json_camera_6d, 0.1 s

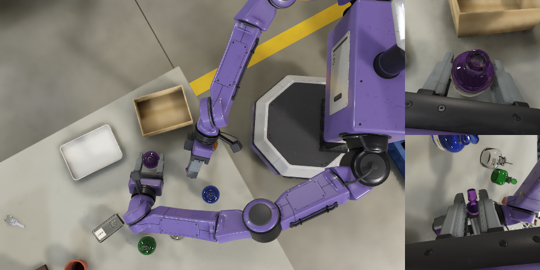R -28 98 1134, -28 75 60, -3 62 -78, 21. L -158 72 1242, 7 -74 67, 100 8 -2, 54. Camera 1265, -1 -13 -99
{"right": {"position": [-0.028, 0.098, 1.134], "rotation": [0.961, 0.233, 0.151, -0.027, 0.620, -0.784], "gripper": 0.021}, "left": {"position": [-0.158, 0.072, 1.242], "rotation": [0.038, -0.671, -0.740, 0.997, 0.076, -0.018], "gripper": 0.054}}

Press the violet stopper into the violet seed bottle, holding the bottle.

{"right": {"position": [-0.065, 0.080, 1.136], "rotation": [0.900, 0.067, 0.431, 0.262, 0.708, -0.656], "gripper": 0.000}, "left": {"position": [-0.158, 0.071, 1.243], "rotation": [0.038, -0.672, -0.740, 0.997, 0.077, -0.019], "gripper": 0.044}}
